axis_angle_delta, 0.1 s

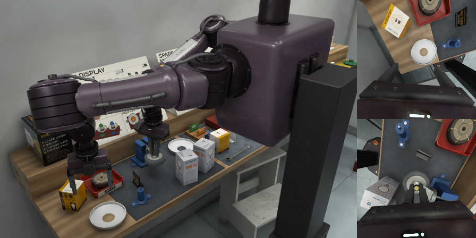R 456 54 113, 0 0 -100, 96 29 1, 12. L 403 357 153, 0 0 -100, -50 -87 0, 96. Base. Camera -343 743 810, 62 -63 -47, -72 -69 -1

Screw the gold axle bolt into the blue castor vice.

right position: -0.1 -0.2 0.0; rotation: 0.01 0.02 -1.00 29.0; gripper: 0.0
left position: -0.1 0.0 0.0
base: 0.0 0.0 0.0
